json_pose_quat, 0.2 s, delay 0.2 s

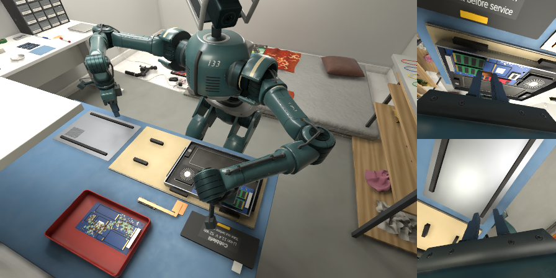R 401 -238 92, 1 0 -100, -51 -86 -1, 30. L 411 317 60, -45 -12 -88, 26 -97 -1, 21. Base. Camera 688 481 637, -54 -42 -73, -62 78 0
{"right": {"position": [0.401, -0.238, 0.092], "rotation": [0.003, -0.964, 0.265, -0.004], "gripper": 0.030}, "left": {"position": [0.411, 0.317, 0.060], "rotation": [0.029, 0.962, 0.128, -0.239], "gripper": 0.021}, "base": [0.000, 0.000, 0.000]}

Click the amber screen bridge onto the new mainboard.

{"right": {"position": [0.401, -0.237, 0.091]}, "left": {"position": [0.431, 0.318, 0.051], "rotation": [0.028, 0.963, 0.128, -0.233], "gripper": 0.000}}
